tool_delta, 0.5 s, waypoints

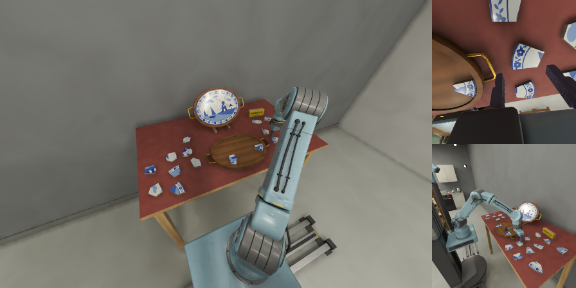R 342 566 660, -1 100 2, 96 0 29, 65. Base. Camera 624, 0 69 72, 100 0 0

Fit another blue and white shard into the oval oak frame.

R515520507499498539500
